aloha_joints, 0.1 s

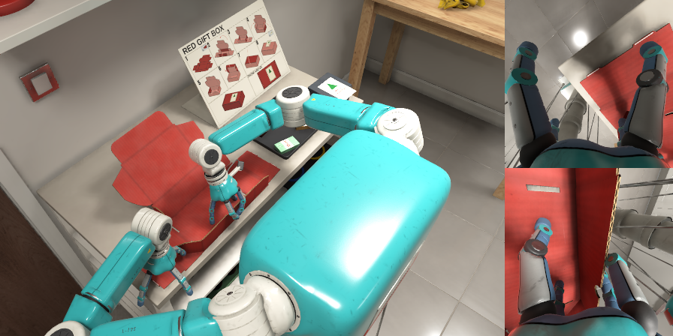R joints 73 19 -72 86 98 -94 -59, 333 -13 916, -42 -2 -91, -69 66 30, 71, tips 0 -72 123, 7 0 122, 0 12 124, -74 0 123. L joints 54 59 -61 126 -106 97 85, 344 254 912, -3 11 -99, 98 18 -1, 126, tips 0 84 116, 84 0 116, 0 -84 116, -84 0 116. Torso joints 482. Base. Camera -148 447 1901, 43 -48 -76, -76 -65 -2
[0.940, 1.028, -1.065, 2.194, -1.858, 1.696, 1.484, 1.00, 0.000, 0.084, 0.116, 0.084, 0.000, 0.116, 0.000, -0.084, 0.116, -0.084, 0.000, 0.116, 1.280, 0.335, -1.261, 1.503, 1.716, -1.639, -1.030, 0.57, 0.000, -0.072, 0.123, 0.007, 0.000, 0.122, 0.000, 0.012, 0.124, -0.074, 0.000, 0.123, 0.482, 0.000, 0.000, 0.000]

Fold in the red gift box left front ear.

[0.993, 0.941, -1.084, 2.104, -1.860, 1.721, 1.451, 1.00, 0.000, 0.084, 0.115, 0.085, 0.000, 0.116, 0.000, -0.084, 0.116, -0.084, 0.000, 0.116, 1.267, 0.323, -1.268, 1.467, 1.731, -1.648, -1.058, 0.56, 0.000, -0.072, 0.124, 0.001, 0.000, 0.119, 0.000, 0.012, 0.123, -0.064, 0.000, 0.127, 0.481, 0.000, 0.000, 0.000]
